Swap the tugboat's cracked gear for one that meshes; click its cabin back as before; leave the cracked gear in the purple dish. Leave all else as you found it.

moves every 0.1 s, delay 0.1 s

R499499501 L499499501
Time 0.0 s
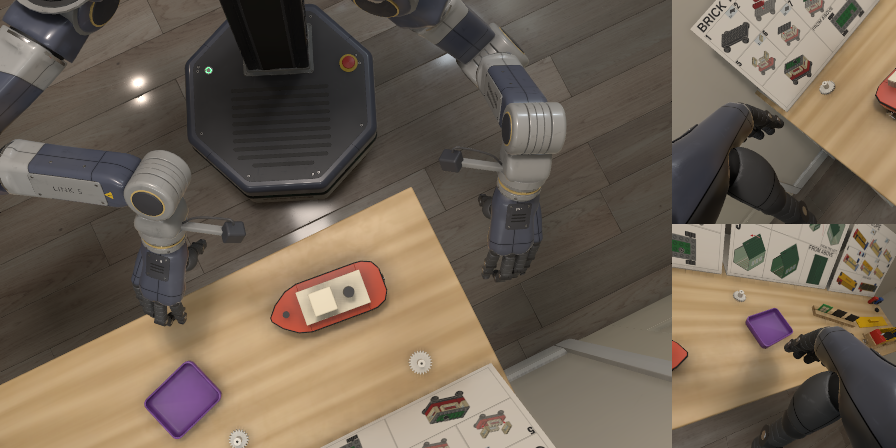C585 R443762251507600498472500404096t515488623i521606624m504606625r487607622l472604602e369723287 L558764270496600495493504600096t515512623i521394624m504394625r487393622l472396602e563776344

hold
Li501500500r500511501l500502501
R500500501 Li502500500m501500500r500542494l502524507
Li502500500m502500500r502563467l506554496
Lr503551448l507561468
Ll505539455
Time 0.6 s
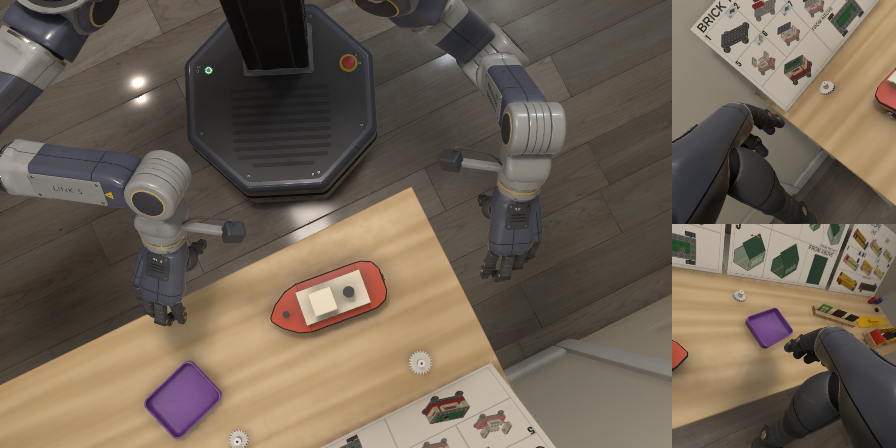C585 R443762251507600498472500404096t515488623i521606624m504606625r487607622l472604602e369723287 L557764270496600495493504600096t515512623i523395624m505394625r488449603l476437606e563776344

Ll501511465
Ll500499484
Lt500499500i501502501m500501500r500499495l500499494
R501500500499498498500 L495500499500499502500t500491501i501512501m500509500l501500497
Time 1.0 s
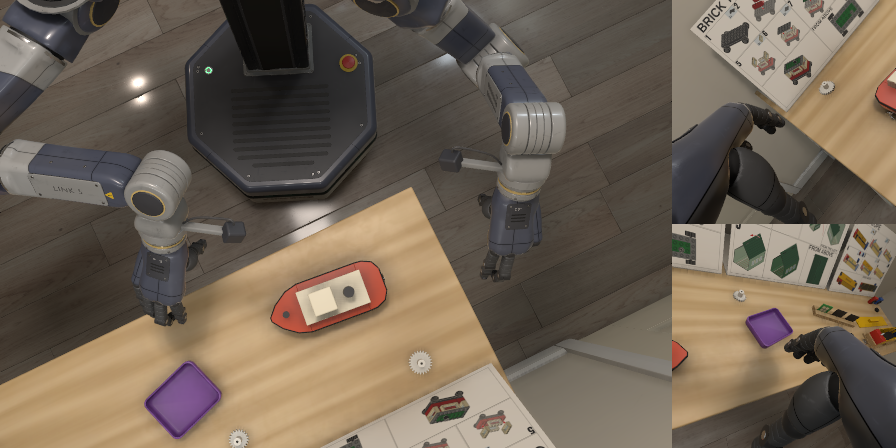C585 R443762251507600498472500404096t515488623i521606624m504606625r487607622l472604602e369723287 L557764270496600495493504600096t515512623i523394624m506394625r490460570l478461562e563776344

R504501499498495496500 L487501496500497504500t500489501i500514501m500512500
R509502497498492494500 L476501491500496507500t500485501i500512500m500512500r500500499
R516503495497489491500 L466501487500495508500t500491500i500500499
R521503492497488490500 L461501484499495508500t500490501i500504500m500505500r500500499l500500499
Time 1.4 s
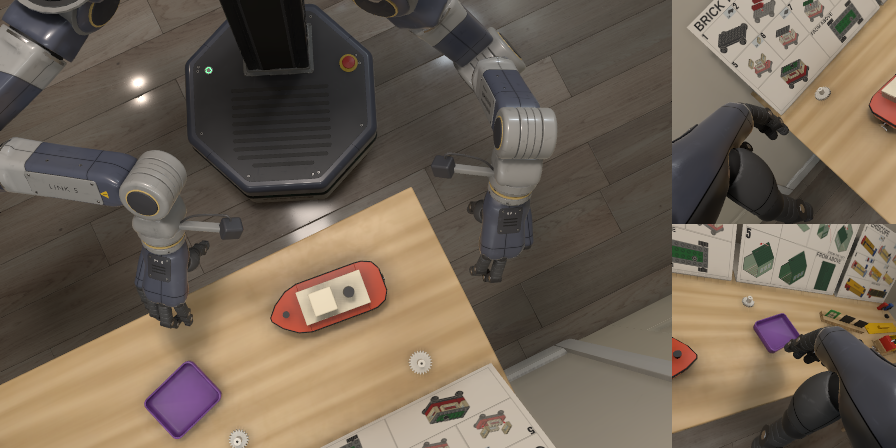C585 R446763250514599496481499402096t515488623i521606624m504606625r487607622l472604602e367727289 L550765267488599495488503599075t515498624i524409626m506407625r490460566l479461560e560777340

R523503491498488489500 L459501484499495508500t500497500m500504500
R525503491498488489500e498516504 L459501485499495508500t500492500
R525503491498488489500e500514503 L459501485499495508500t501483498i499507500m500507499r500500497l500500498
R526503490499487489500e502515502 L459501485499495508500t500497500i500502500m500503500r499500500l500499500
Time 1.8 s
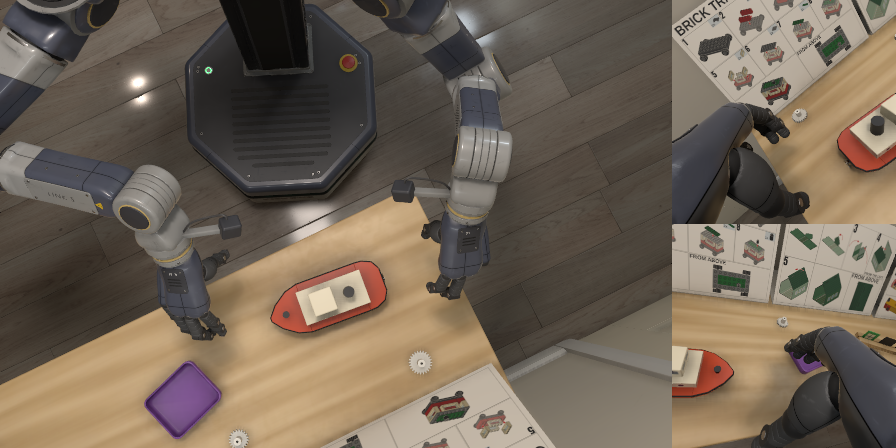C585 R457765246530595497499498400096t515488623i521606624m504606625r487607622l472604602e366733291 L532766259477597493480503598063t515490625i524412626m506411625r490460566l479461559e555778333

R526504490500487489500e504517502 L459501484499495508500t500507500i500499500m501500500r500500501l500500501
R525505490500488489500e506517501 L459502484499496508500
R525506490500488489500e506517501 L459503485498496508500
R524509491501488489500e509517500 L460506486498495508500
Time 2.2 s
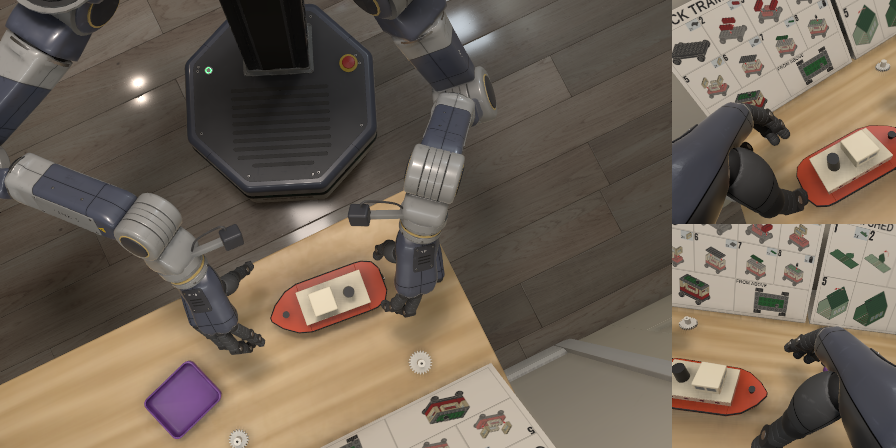C585 R469767241545589505517497402096t515488623i521606624m504606625r487607622l472604602e369740291 L514767251466593490473501596064t515492624i523413626m507413625r490460566l479461560e550778326

R522512492502488489500e510517500 L461509486498495508500
R517514493502490491500e508516501 L469512489498495508500
R510513496501493493500e505513503 L480513493498496506500
R505509499500496495500 L490510497498498504500
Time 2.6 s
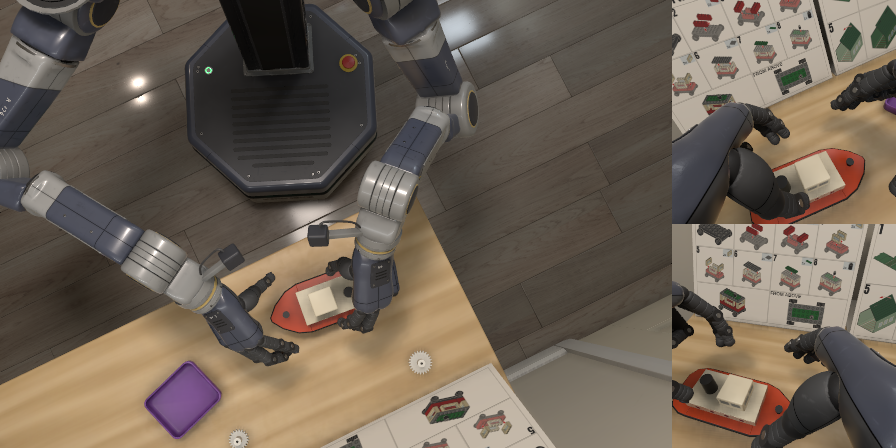C585 R478772238555582515533496406096t515488623i521606624m504606625r487607622l472604602e372746291 L498771245456589485466500594066t515493624i523413626m507413625r490460566l479461560e543781325

L496504500
R500501501500500500500
hold
hold
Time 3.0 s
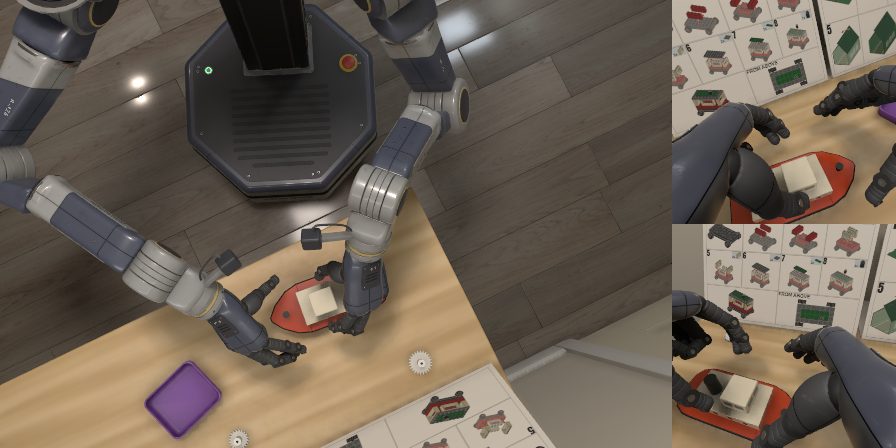C585 R479774238557580517535495406096t515488623i521606624m504606625r487607622l472604602e372748292 L496773245455587483465500594066t515493624i523413626m507413625r490460566l479461560e542782327

hold
hold
R500499502 L501499502
hold
R500499502
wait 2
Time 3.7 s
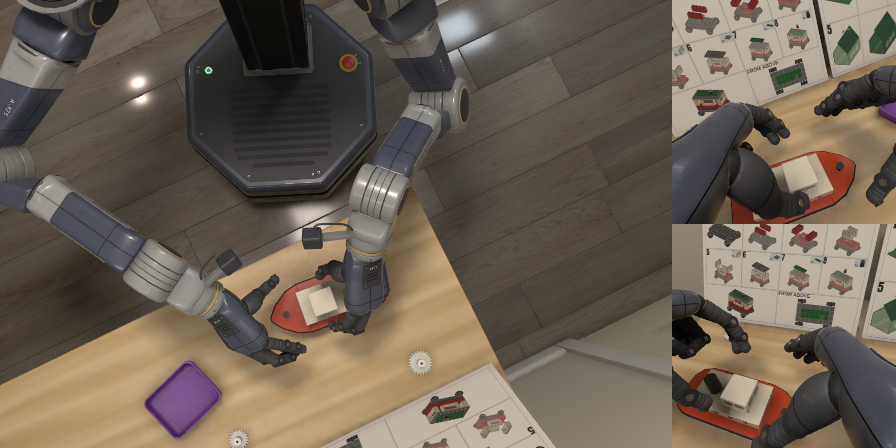C585 R479774238557580517535495406096t515488623i521606624m504606625r487607622l472604602e372748292 L497773245455587483465500594066t515493624i523413626m507413625r490460566l479461560e542782327

R505509503t500503501i500497501m500496500r500496500l500497501 L497505500t500495500i500504500m500505500
R510519505t500506502m500498500 L495511499
R513525506t500503501m500497500l500499501 L494514499t500495500i500504500m500505500
R513526506t500507501i500495501m500498500 L495514499t500496500i500504500m500505500
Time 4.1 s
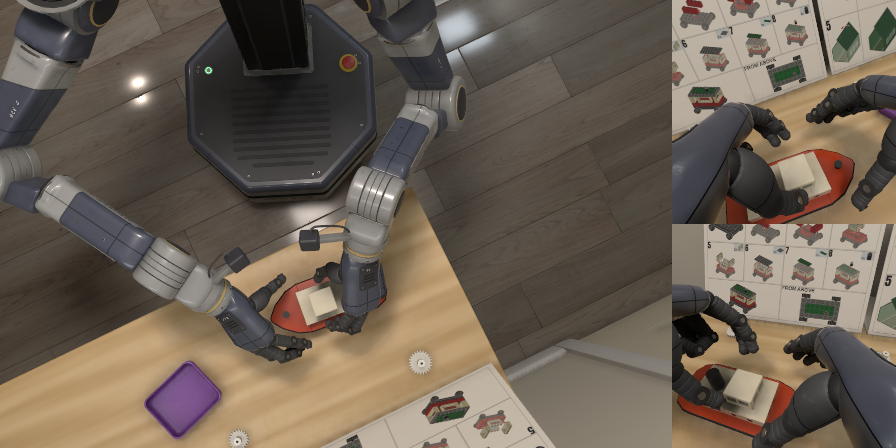C585 R482780240557580517535495406096t515492624i521603625m504604625r488603622l472602603e375752292 L495777244454587483465500594057t515489624i523417626m507417625r490460566l479461560e540784329

R512525506501500500500t500499500i500499500m500499500l501498501e509510500 L496514500t500498500i500501500m500501500e498504506
R511523505l500499501 L498513500t500489499i500505499m499505499r500500498l500500498e499503506
R509520504 L499512500t500498500i500502500m500502500r499500500l501500500
R507516504 L499510501t500491499i500506499m500506499r500500498l500500499
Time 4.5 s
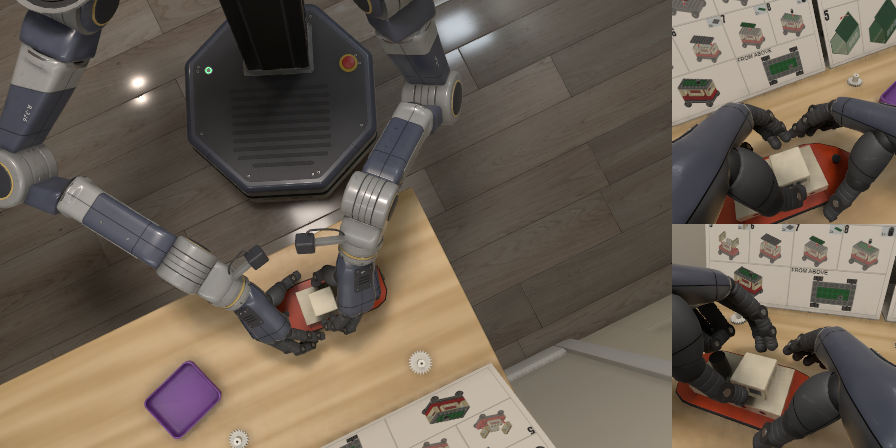C585 R488792242557580518535496406096t515491624i521602625m504603625r488603622l472602604e378756293 L494783244454587483465500594046t515482624i523421625m506422625r490460565l479461559e539786332

R503510502 L499506501t500504500i500500501m500499500r500500501l500500501
Li500499500
R500499501 Lm500497501
hold
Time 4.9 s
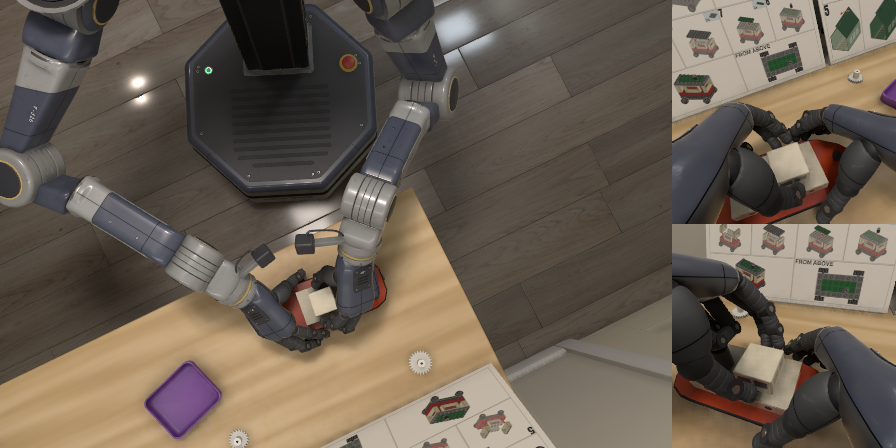C585 R488794242557580518535496406096t515491624i521602625m504603625r488603622l472601604e379758293 L494784244455587483465500594049t515485624i523421625m506421625r490460566l478461560e538787334

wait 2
Rt500509500i500491500m500492500r500492500l501495502 Lt500494500i500505500m500505500
Rt500506501i500497501m500499500r500494500
Rt500514502i500493501m500497500r500494500l500496502 Li500505500m500505500
Rt500504500i500497500m500495500r500496500l499500500 Lt500496500i500505500m500505500
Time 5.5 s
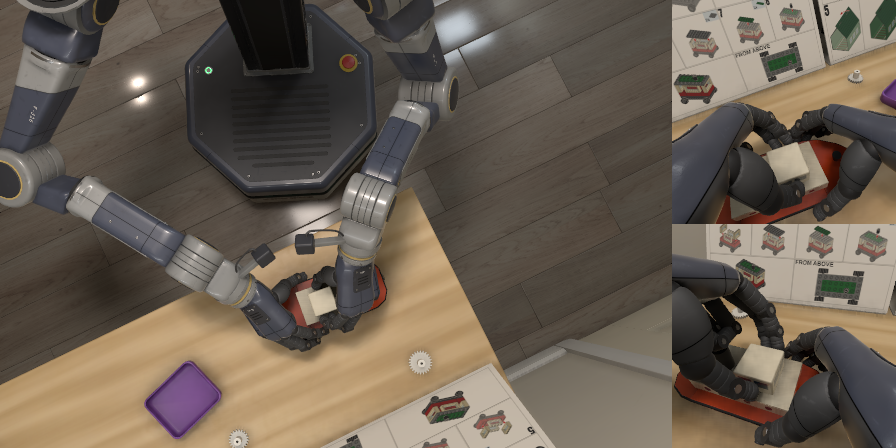C585 R488793242557580518535496406082t515500625i521596626m504599625r488596622l472597606e379758293 L494784244455587483465500594039t515480624i523426625m506426625r490460566l478461560e538787334

Rt500497499i500498499m500495500r500495500l500496502 Li500504500m500505500
Rt500495499i500504499m500495500 Lt500497500i500499500m500500499
Rt500509501i500498500m500499500r500498500 Lt500490498i500504499m500504498r500500499l501500499
Rt501523501i500490501m500495500 Lt502477495i499510498m499510497r500500497l501500497
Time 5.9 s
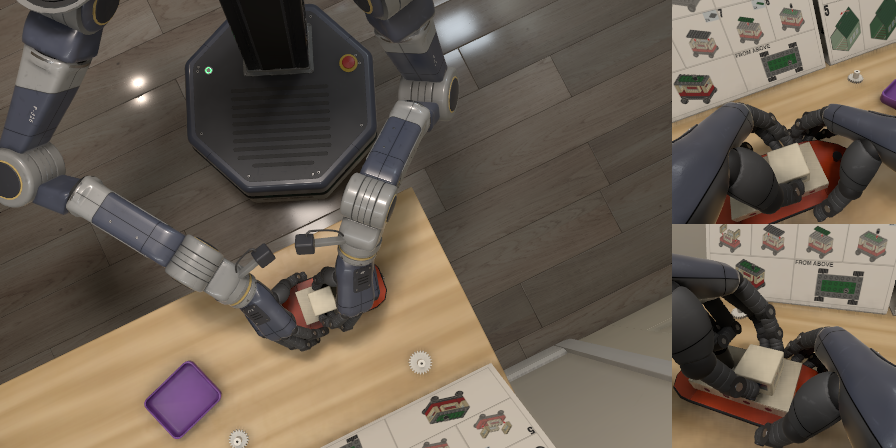C585 R488793242557580518535496406083t515498625i521597625m504595625r488592622l472593608e379758293 L494784244454587483465500594037t515479624i524427625m506427625r490460566l479461559e538787334

Rt501535499i499482502m500492500r500495500 Lt503468490i498516496m499516495
Rm500490499r500494500 Lt503470490r500500497l501500497
Rt501532497i499486500m500487499l500499500 Lt503470490i498518496m500518494r500500497l501500497
R500501500500500500500i499491499m501486499r501492500
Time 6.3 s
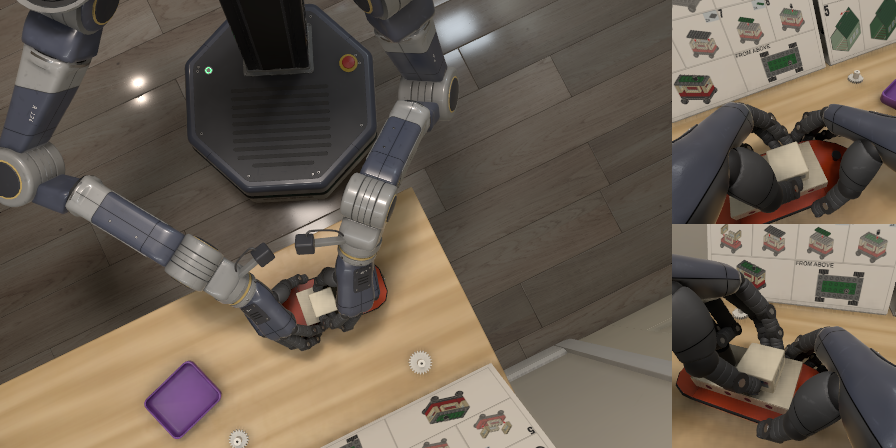C585 R488793242557580518535495407074t515503625i522588627m503596625r487593621l473592608e379758293 L494784244455587483465500594034t515476624i523428625m506428625r490460561l479461555e538787334

Lr500500497l500500498
Ri499492500m501487499 Lr500500497l500500498
Rt501528498i499493500m501488499
Rt500524499i499496500m501489499r501493500 L500499502
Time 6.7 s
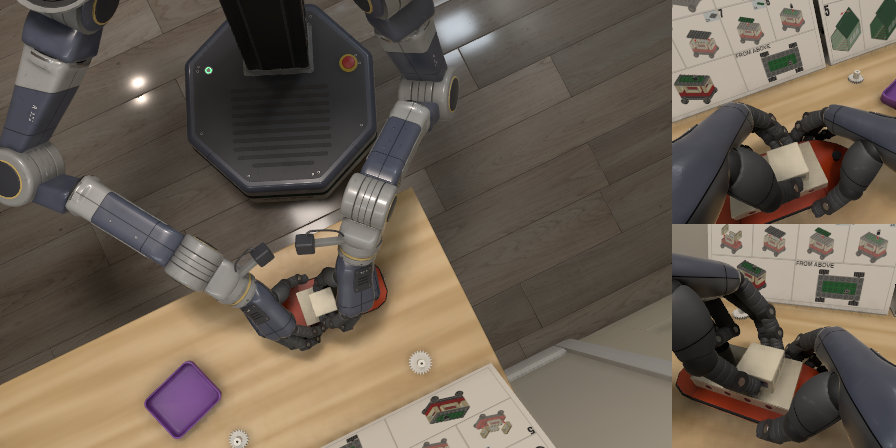C585 R488793242558580518535495407075t515502625i522588626m504595625r487593621l473592608e379758294 L494784244455587483465500594034t515477624i523428625m507428625r491460558l479461553e538787333

R499502500t500521500m501490500 L501498502m499517494r500499498l500499499
R498504500t500520500i498498500r501494500 L501496502
R498505500t499519500i498499500m500491500 L502494502
R497506500t498518500m500492500 L502492502r499499499l500499499
R497507499 L503492502
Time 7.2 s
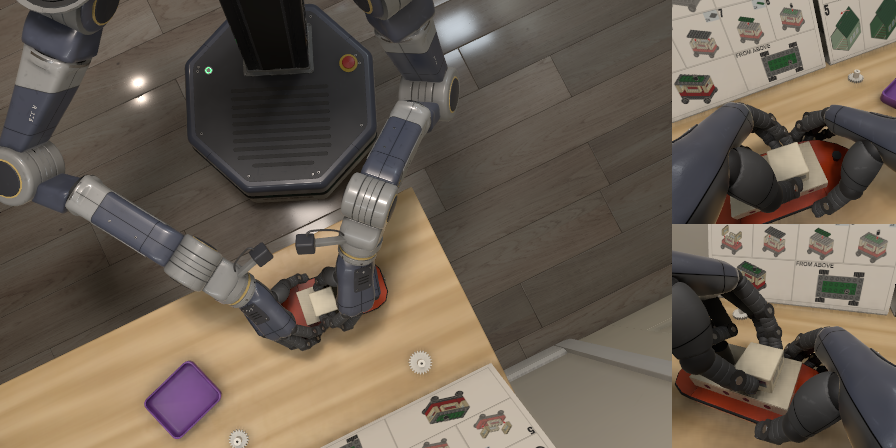C585 R488794242558580517536494407075t517501625i522588626m504595625r488592621l473592608e379758294 L494783244454587483465500594034t515477624i523428626m506428625r491459557l479460552e539786333

R497508499t497517500 L503494500
L502494500t503469489r500498499l500499499
R498507500 L502493501
R500504501t495516500i498499500 L503492501
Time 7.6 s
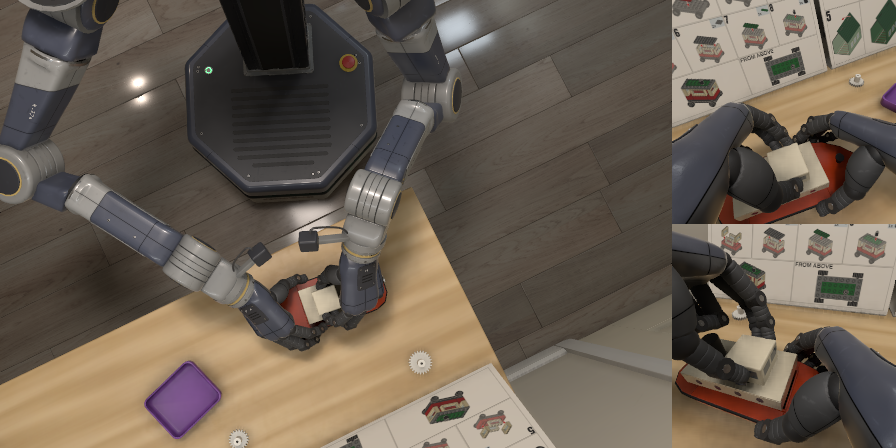C585 R488794242558579517536494407075t517502625i522589626m504595625r488592621l473592608e379759294 L495780245454587483465500594034t515477624i523428626m506428625r490458556l478459551e540785331

R500502501 L503493501
Rt495515500m501492500
R500503501i498500500
hold
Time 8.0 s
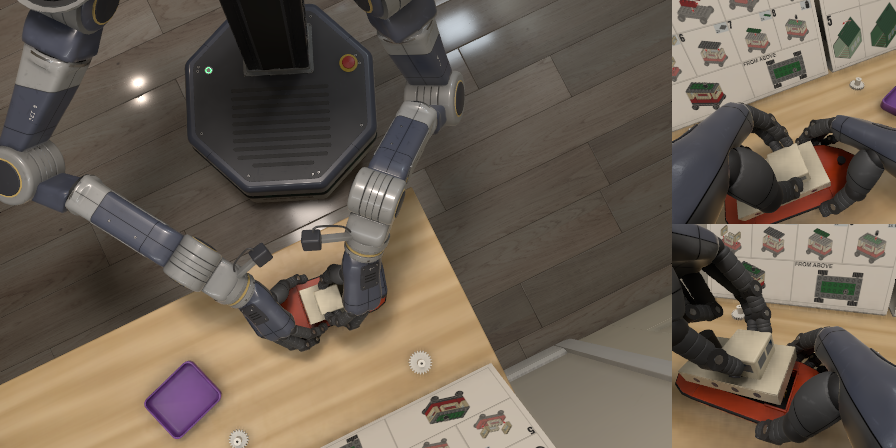C585 R488793242558580517535494407076t516501625i522589626m504595625r488592621l473592608e379758294 L496778245454587483465500594034t515477624i523428626m506428625r490457556l478458550e540785331

hold
Rt498507500i499500500m500496500r501497500 L503489502
R499502501t501500500i500499500m500499500r500499500 L508480504
Rt500499500i500502500m500502500r500502500l500502500 L516481507500499500500
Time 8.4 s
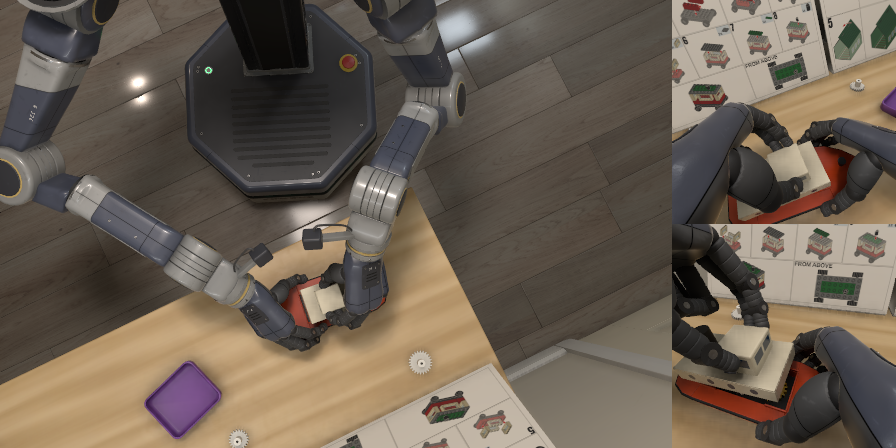C585 R488793242558580517535495406077t516500625i522588626m504596625r488593621l473592608e379758294 L498774245454587483465500594034t515477624i523428626m507428625r490457556l478458550e542783328

R499500501t500498500i500503500m500503500r500503500l501500500 L524488509
R494490500t499497500i499505500m500504500r500504500l501502499 L528493511500499500500
R490480498t499492500i499512500m500507500r500509500l500509496e492487496 L529499512e507502515
R490476499500504501500t499490499i499515498m500508500r500512500l499513494e493487496 L529502512
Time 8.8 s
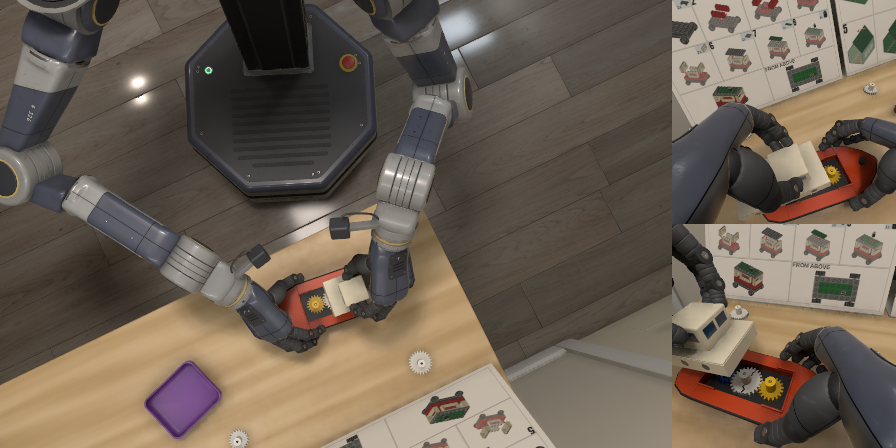C585 R486789241557580518535495406087t516496625i522595626m504600625r488598621l473596607e377756293 L509771250455587482464500593034t515477624i523428626m507428625r490457556l478458550e545784333

R492479502501508502500r500509500 L529503512500499500500
R495481505501512502500t500496499 L529503512
R497482507501514503500i500503499l500501500 L528504512
R498483508502515503500 L528504511501499499500
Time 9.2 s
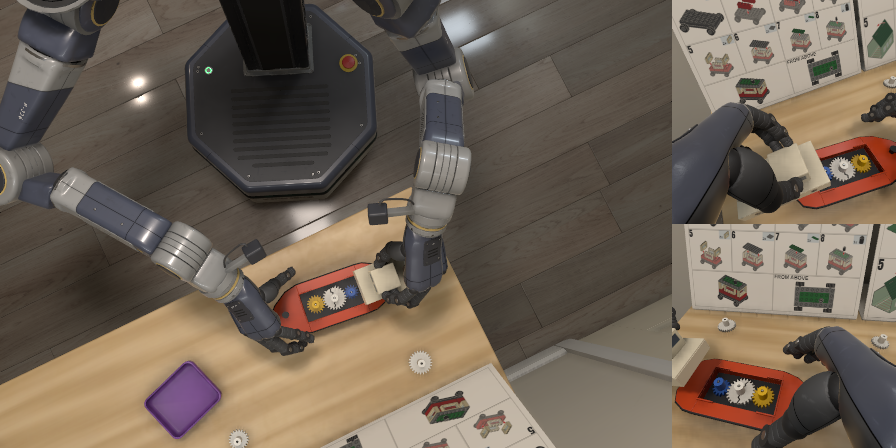C585 R483780242557582508516498401096t515488623i521603625m504606625r487607621l472605602e377755293 L523773255455587482463500593034t515477624i523428626m507428625r490457556l478458550e544786341

R498484507502514502500 L528504511
R498488505501512501500 L523502509500499500500
R499492504501508501500e506496494 L516501507
R499496503501504501500 L508500504
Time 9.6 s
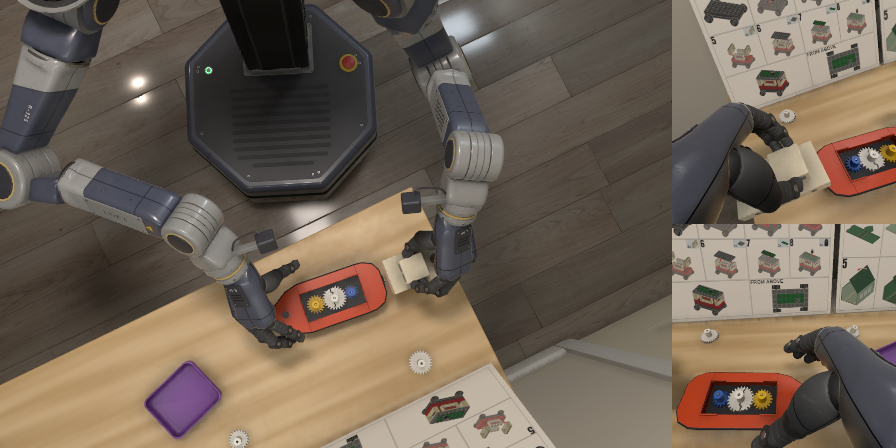C585 R482776244556583501501500400096t515488623i521605625m504606625r487607621l472605602e380754291 L533774258455587481461500592034t515477624i523428626m507428625r490457556l478458550e543787345

hold
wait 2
L500499501
Rm500499500
Ri498501499m500485500r500491502l500498501
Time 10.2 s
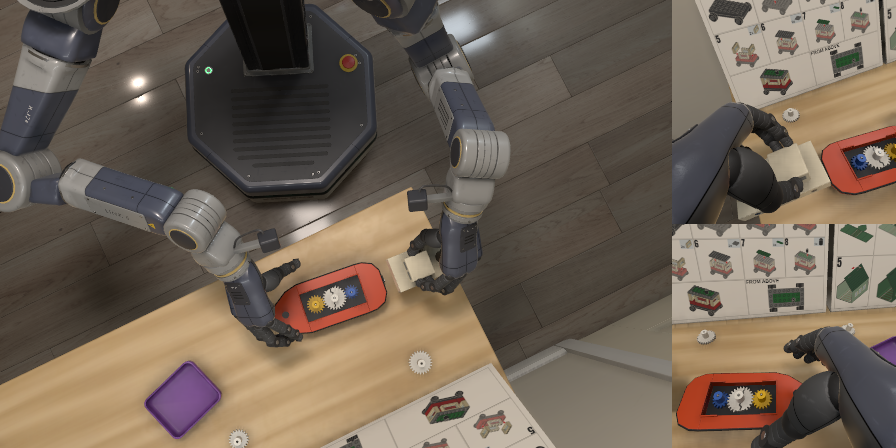C585 R482776244555583501500501400096t515488623i521605625m504606625r487607621l472605602e380754291 L533774258455588482461500592034t515477624i523428626m507428625r490457556l478458550e544787345

Ri496501499m500453485r500467497l501481507
Ri495501499m501445465r501440474l505449500
Ri496503499m502458453r502445449l507438473
Rm502482464r499469453l505458454
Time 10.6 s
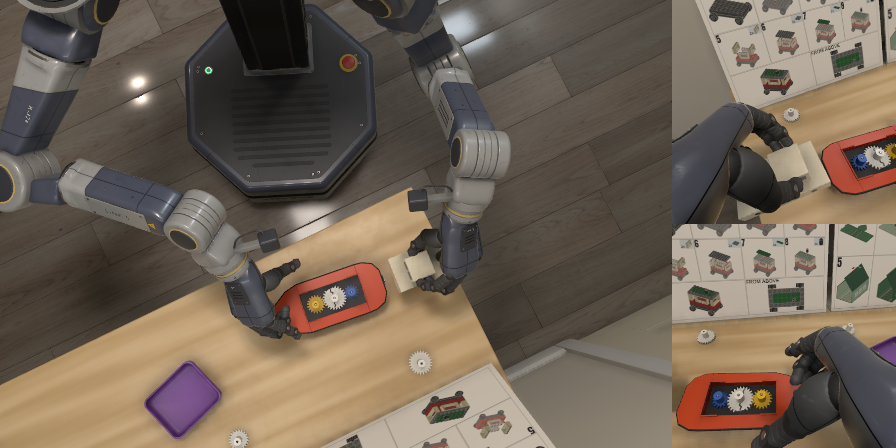C585 R482776244555583501500501400072t515488623i516603625m505546585r488542585l478544590e380754291 L533774258455588481461500592034t515477624i523428626m507428625r490457556l478458550e544787345

Rr501493471l502485462
Rl500499483
Rl501500497
R503500501t500508501i500487501r500500498l500501496
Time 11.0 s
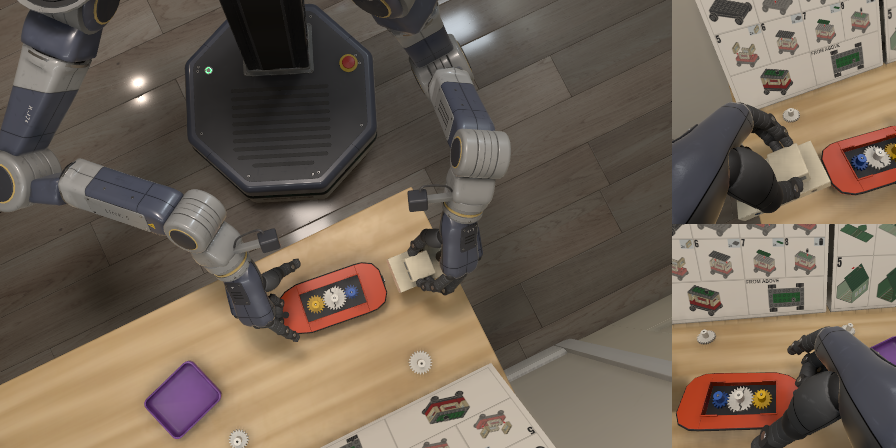C585 R482776244555583501500501400071t515488623i515605624m506543575r490540568l479538563e380754291 L533774258455588481461500592034t515477624i523428626m507428625r490457556l478458550e544787345

R508503501t500512501i500484501
R513505501t500513501i500485501
R515505502499501500500t500513500i500487500
R516505502t500513500i500487500
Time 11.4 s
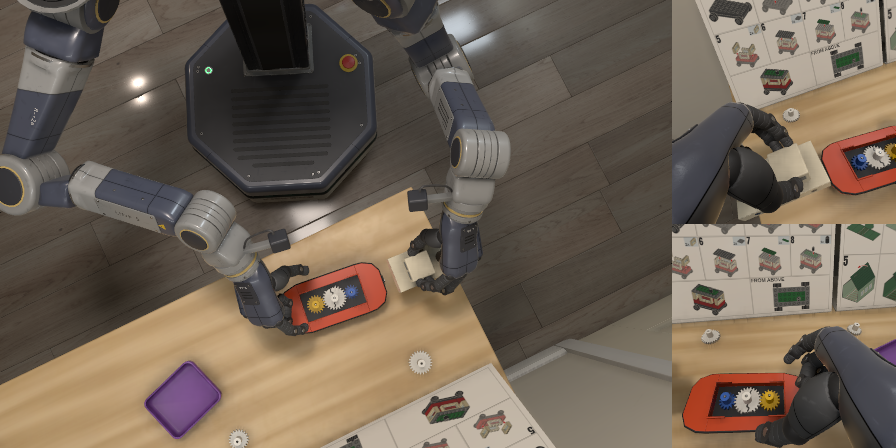C585 R488778244555583500500500400044t515505624i515584625m506543575r490540566l478539560e384755289 L533774258455588481461500592034t515477624i523428626m507428625r490457556l478458550e544787345

R515506502t500513500i500488500
R514506502t500512500i500489500e512500496
R513507502t500510500i500495500e511500496
R512507502t500501500i500499500e510502498
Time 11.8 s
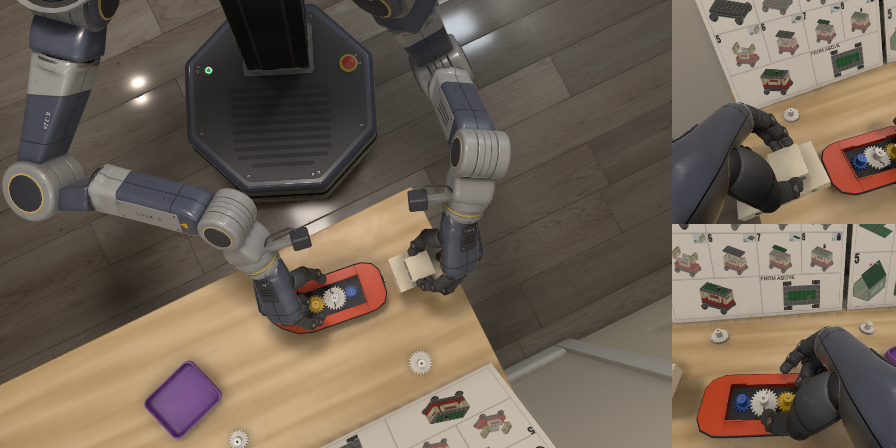C585 R494781245555583500500500400024t515519624i515572625m506543575r490540566l478539560e390755287 L533774258455588481461500592034t515477624i523428626m507428625r490457556l478458550e544787345

R510508502t500506499i500491498m500500499r500500499l501500499e509503499
R507509501t500501500i500498500m500501500r500501500l501500500e506503500
R504509501t500504500
R502508501t500506500i500496500m500501500
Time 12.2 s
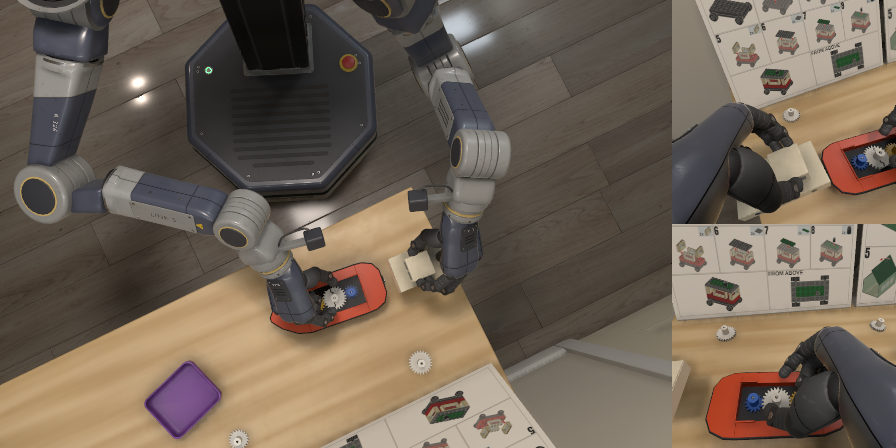C585 R497785245555583500500500400021t515521624i515570625m506544574r490541566l479540560e393757287 L533774258455587482461500592034t515477624i523428626m507428625r490457556l478458550e544787345

R501507501t501515497i502485497m500500497r500500497l500500497
R500506501t500502500i500499500m500499500r500499500l500499500
Rt499496501i499507501m500500501r500500501
hold
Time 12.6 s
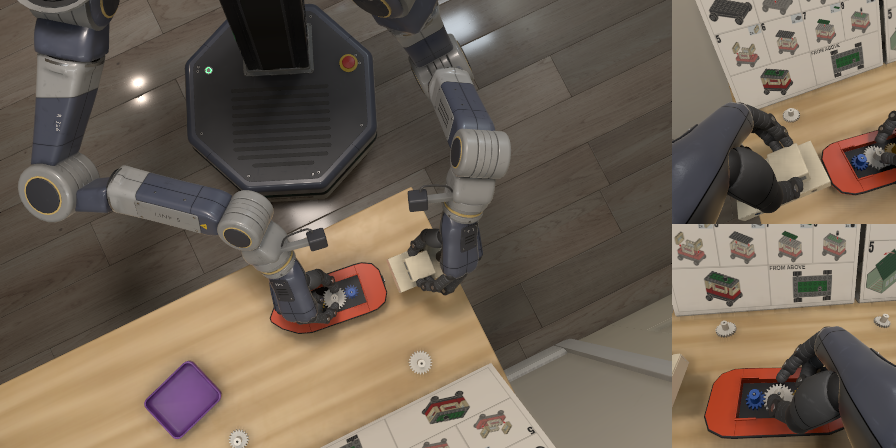C585 R498787245555583500500500400013t515527624i516566625m506543574r490540566l479539559e393758288 L533774258455587481461500592034t515477624i523428626m507428625r490457556l478458550e544787345

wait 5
R499499500
hold
R499499501 Lt504469489i499517495m499516495
hold
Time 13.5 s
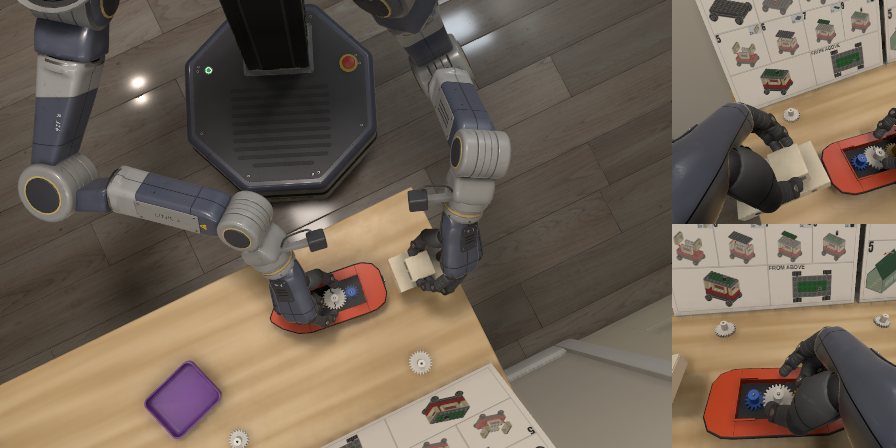C585 R498787245555583500500500400019t515523625i515571625m506544574r490540566l479539560e393758288 L533774258455587481461500592034t515477624i523428625m506428625r490457556l478458550e544787345

Rt500506500i500496500
R499503502i500495500
R499507502500501499500i500495500
R499508502t500506499i500495499m500500499r500500499
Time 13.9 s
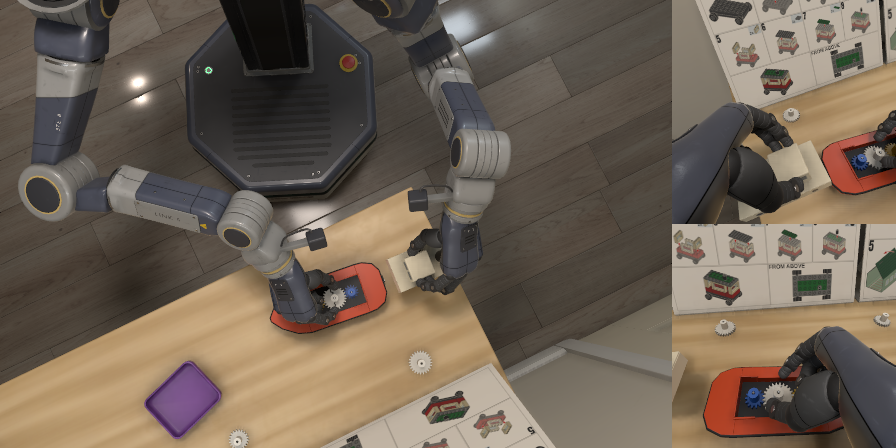C585 R498789245556583499499500400011t515528625i515566625m506544574r490540566l479539560e393759289 L533774258455587481461500592034t516477624i523428625m506428625r490457556l478458550e544787345

R499508501t500501500i500499500m499500500
R499506501
R499504501t500498500
hold
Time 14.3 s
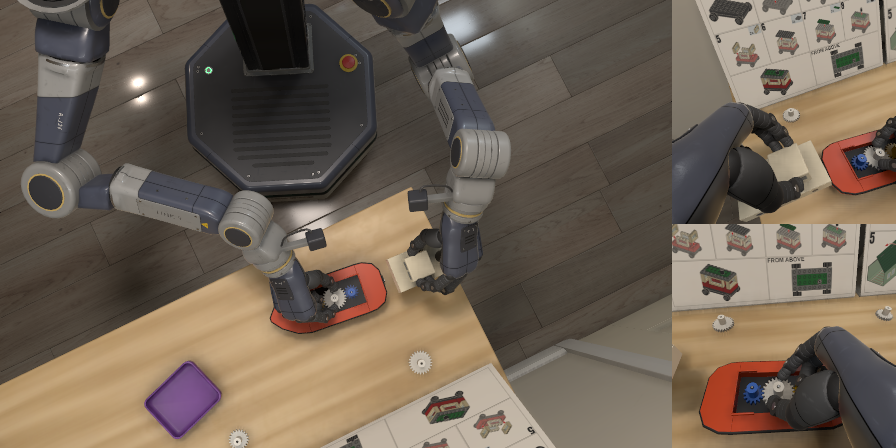C585 R497792245556583499499500400010t515529624i515565625m506544574r490540566l479539560e393761290 L533774258455587481461500592034t516477624i523428625m506428625r490457556l478458550e544787345

Rm501500500
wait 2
Rt500505500i500495500
hold
Rt500505500i500495500
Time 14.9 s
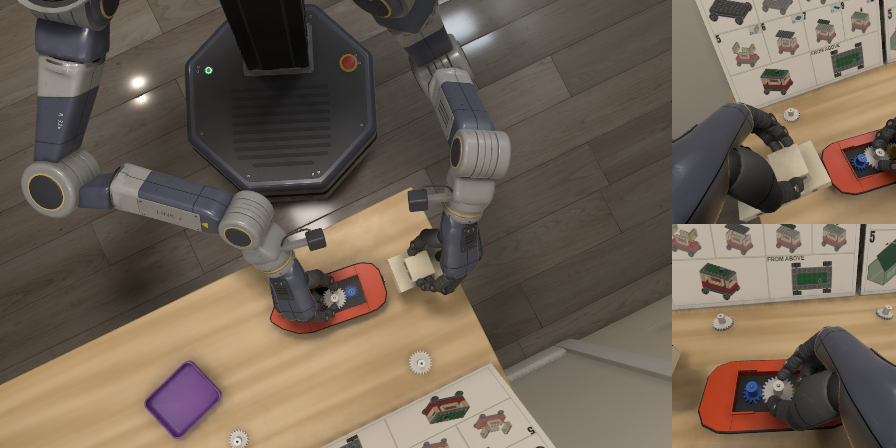C585 R497792245556583499499500400005t515533624i515561626m507544574r490540566l479539560e393761290 L533774258455587481461500592034t516477624i523428625m506428625r490457556l478458550e544787345

Rt500504500i500494500
Rt500504500i501495500
Rt500504500i500499500
Rt501503499i501495498
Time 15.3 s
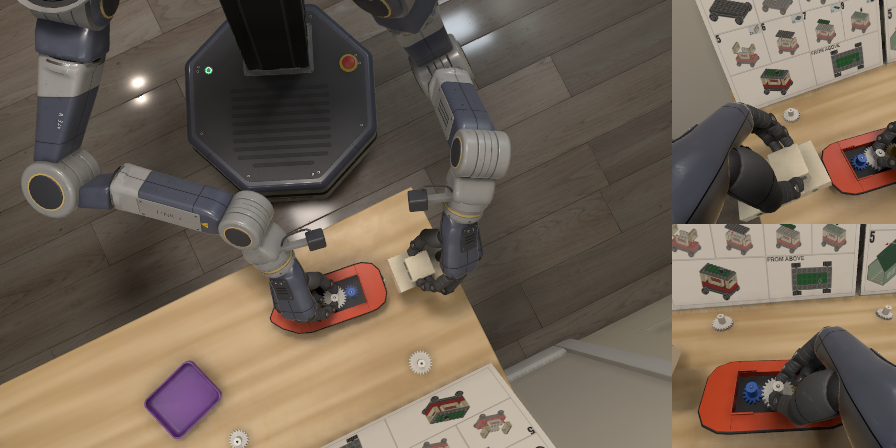C585 R497792245556583499499500400002t515535625i516559626m507544574r490540566l479539560e393761290 L533774258455587481461500592034t516477624i523428625m506428625r490457556l478458550e544787345

Rt501508497i502490496m500500498r500500498l500501498
Rt501512496i502485495m500500497r500500497l501500497 Lt502469489i499516496
Rt501513495m500500497r500500497l501501497
Rm500500497r500500497l501501497
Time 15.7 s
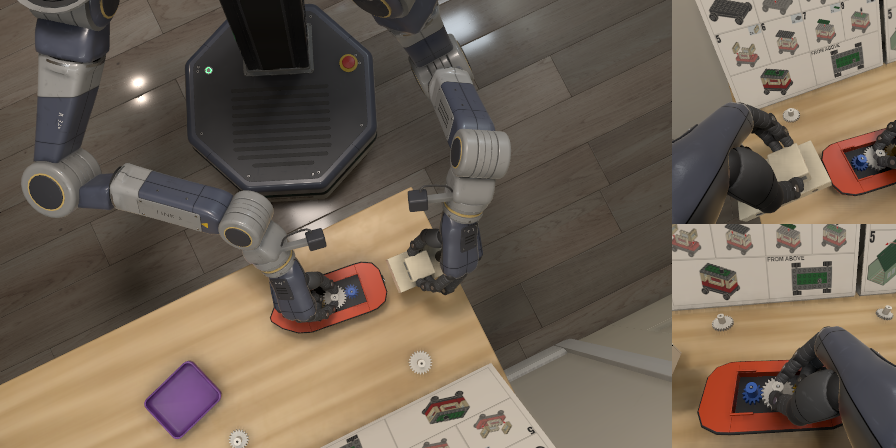C585 R497792245556583499499500400000t515536624i516557626m507544571r490540563l479539557e393761290 L533774258455587481461500592034t515477624i524428625m506428625r490457556l478458550e544787345

Rm500500497r500500497
Rm500500497l500500498
Rm500500497r500500497l500500498
hold
Rm500500497r500501497l500501498
